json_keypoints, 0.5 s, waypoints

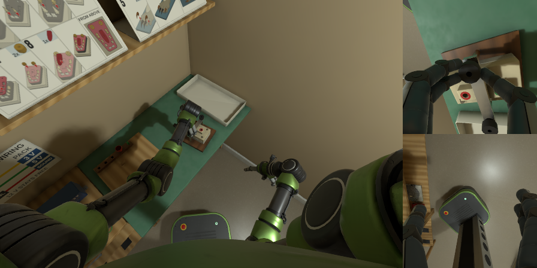R 326 -332 107, 6 -4 -100, -54 -84 0, 126, tips 0 -75 146, 12 74 147, -12 74 147. L 611 14 130, -16 -8 -98, 84 50 -18, 23, tips 0 22 145, 12 -19 146, -12 -18 146. Base. Camera 102 -7 970, 50 -5 -86, -9 -100 0
{"right": {"points": [319.5, -327.5, 226.6, 365.5, -270.4, 106.7, 286.9, -393.6, 106.9], "thumb": [0.0, -74.9, 145.6], "index": [11.5, 73.6, 146.7], "middle": [-11.5, 73.6, 146.7]}, "left": {"points": [629.8, 23.3, 247.9, 629.0, 24.7, 126.0, 592.4, 2.8, 133.7], "thumb": [0.0, 22.0, 145.1], "index": [11.5, -18.9, 146.3], "middle": [-11.5, -18.1, 145.9]}, "base": [0.0, 0.0, 0.000]}

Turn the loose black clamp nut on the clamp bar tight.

{"right": {"points": [318.7, -327.5, 226.7, 364.8, -270.5, 106.9, 286.2, -393.6, 107.1]}, "left": {"points": [631.0, 9.2, 248.4, 625.4, 10.2, 127.7, 598.1, 15.7, 132.3], "thumb": [0.0, 10.2, 141.1], "index": [11.5, -12.8, 143.7], "middle": [-11.5, -12.2, 144.0]}, "base": [-0.1, 0.0, 0.000]}
